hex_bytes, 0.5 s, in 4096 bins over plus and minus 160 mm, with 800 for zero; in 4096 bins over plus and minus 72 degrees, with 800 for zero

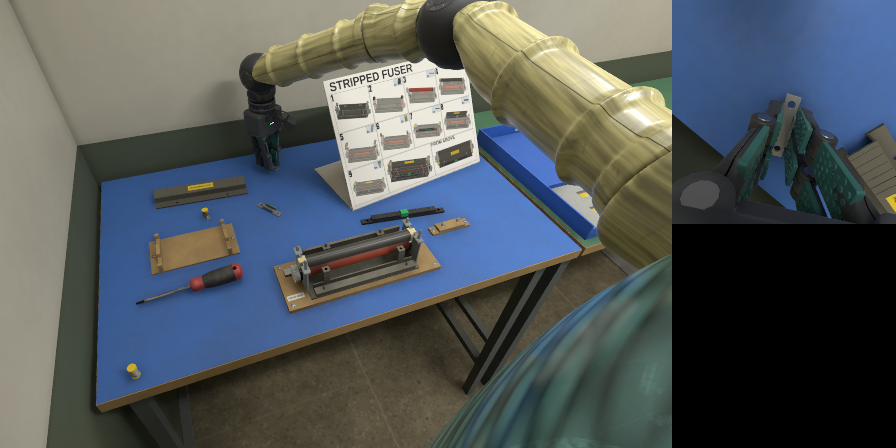R -160 636 901, 0 100 0, -60 0 -80, 14. Base. Camera 671, 2 69 72, 100 -3 0

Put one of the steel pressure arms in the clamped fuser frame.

CF185647A80C8068F1ECD800800800
